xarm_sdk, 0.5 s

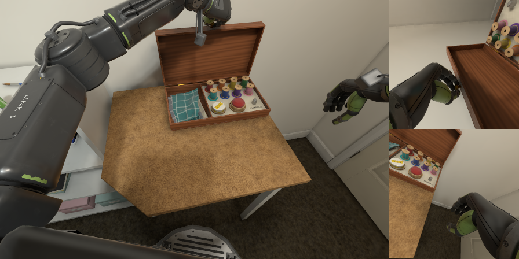R 472 -317 176, 1 0 -100, 100 9 1, 30, tips 15 24 125, 21 69 125, 4 69 125, -12 70 122, -28 71 109. L 754 49 282, 75 28 -59, -35 94 0, 6, tips 15 -34 124, 22 -58 126, 4 -51 124, -13 -50 122, -27 -51 109. Base. Head 9 52. Camera 98 10 513, 61 9 -79, 15 -99 0
right.set_servo_cartesian([472.2, -317.4, 175.5, 179.7, -0.1, 95.0])
right.set_gripper_position(267)
right.move_thumb(14.7, 24.1, 124.5)
right.move_index(21.2, 69.4, 125.3)
right.move_middle(4.3, 69.0, 125.4)
right.move_ring(-12.5, 70.0, 121.9)
right.move_little(-27.8, 71.4, 109.4)
left.set_servo_cartesian([754.2, 48.7, 282.4, -179.6, 53.6, -159.2])
left.set_gripper_position(51)
left.move_thumb(14.5, -33.7, 123.9)
left.move_index(21.9, -58.3, 125.6)
left.move_middle(4.4, -50.7, 124.2)
left.move_ring(-12.5, -49.8, 121.8)
left.move_little(-27.2, -51.4, 109.4)
base.move(0.0, 0.0, 0.0)
head.move(8.7, 51.7)

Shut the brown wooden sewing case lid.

right.set_servo_cartesian([472.0, -317.5, 175.5, 179.6, -0.1, 95.0])
right.move_thumb(14.7, 24.0, 124.5)
right.move_index(21.1, 69.2, 125.3)
right.move_middle(4.3, 68.9, 125.4)
right.move_ring(-12.4, 69.7, 121.8)
right.move_little(-27.8, 71.5, 109.4)
left.set_servo_cartesian([722.2, 36.2, 283.1, -179.5, 54.0, -159.2])
left.set_gripper_position(0)
left.move_thumb(17.8, -53.7, 117.1)
left.move_index(20.1, -41.9, 119.1)
left.move_middle(4.4, -47.5, 123.3)
left.move_ring(-12.5, -47.8, 121.8)
left.move_little(-27.2, -50.4, 109.4)
